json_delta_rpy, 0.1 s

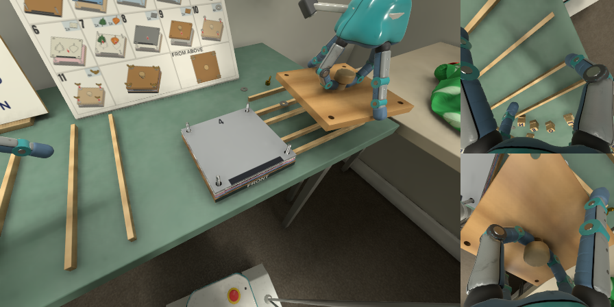R 361 -307 903, -1 -1 -100, -5 -100 1, 14, tips 0 -15 111, 86 0 117, 0 13 112, -86 0 117. L 321 217 904, 0 0 -100, -96 -29 0, 94, tips 0 56 124, 96 0 108, 0 -52 123, -96 0 108. Base. Head -20 50. Camera 149 -27 1075, 60 -22 -77, -34 -94 0

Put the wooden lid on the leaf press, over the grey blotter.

{"right": {"position": {"x": 0.1, "y": 22.5, "z": -0.4}, "rotation": {"roll": 0.1, "pitch": 0.4, "yaw": 1.2}, "grip": 0.00}, "left": {"grip": 0.67, "thumb": {"thumb_x": 0.0, "thumb_y": -2.9, "thumb_z": 0.0}, "middle": {"middle_x": 0.0, "middle_y": -1.9, "middle_z": 0.0}}}
